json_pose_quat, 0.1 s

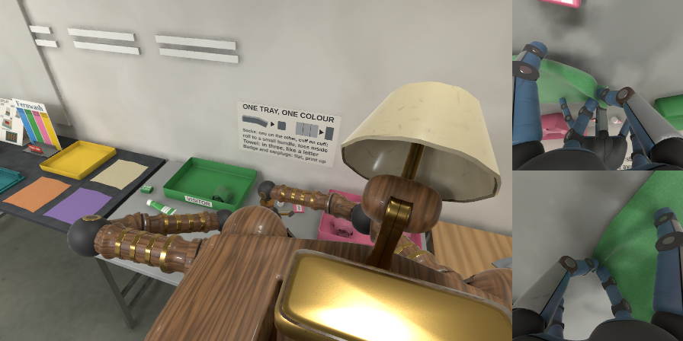R 576 377 822, 0 0 -100, -91 41 0, 2, tips 0 -12 179, 123 0 174, 0 10 178, -122 0 174. L 443 416 887, 41 -13 -90, -36 89 -29, 1, tips 0 10 179, 115 0 177, -1 -11 180, -116 0 177. Base. Camera -325 87 1908, 75 28 -60, 35 -94 -1
{"right": {"position": [0.576, 0.377, 0.822], "rotation": [0.001, 0.544, -0.839, -0.001], "gripper": 0.002, "thumb": [0.000, -0.012, 0.179], "index": [0.123, 0.000, 0.174], "middle": [0.000, 0.010, 0.178], "ring": [-0.122, 0.000, 0.174]}, "left": {"position": [0.443, 0.416, 0.887], "rotation": [0.192, -0.212, 0.952, -0.111], "gripper": 0.001, "thumb": [0.000, 0.010, 0.179], "index": [0.115, 0.000, 0.177], "middle": [-0.001, -0.011, 0.180], "ring": [-0.116, 0.000, 0.177]}, "base": [0.000, 0.000, 0.000]}

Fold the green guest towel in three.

{"right": {"position": [0.578, 0.376, 0.836], "rotation": [0.003, 0.541, -0.841, -0.005], "gripper": 0.000, "thumb": [0.000, 0.004, 0.169], "index": [0.120, 0.000, 0.175], "middle": [0.000, -0.012, 0.164], "ring": [-0.117, 0.000, 0.176]}, "left": {"position": [0.442, 0.416, 0.888], "rotation": [0.190, -0.203, 0.955, -0.107], "gripper": 0.000, "thumb": [0.000, -0.006, 0.169], "middle": [0.000, 0.014, 0.163], "ring": [-0.115, 0.000, 0.177]}}
